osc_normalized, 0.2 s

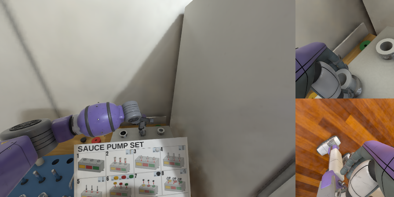R -29 -214 491, 75 43 -51, -60 12 -79, 30, tips 15 25 124, 21 69 125, 4 69 126, -12 70 122. L 587 134 935, 0 0 -100, -100 -2 0, 23, tips 14 -26 124, 24 -65 126, 6 -64 125, -10 -43 56. Base. Camera 173 18 1354, 88 17 -45, 20 -98 0

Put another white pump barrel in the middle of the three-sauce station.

[0.000, 0.000, 0.000, 0.000, 0.000, 0.000, 0.38, 0.000, 0.000, 0.000, 0.000, 0.000, 0.000, 0.000, 0.000, 0.000, 0.000, 0.000, 0.000, -0.001, 0.001, 0.007, 0.000, 0.000, 0.000, 0.48, 0.005, 0.014, 0.001, 0.001, -0.020, 0.001, 0.000, -0.021, 0.000, 0.000, 0.000, 0.000, 0.000, 0.000, 0.000]
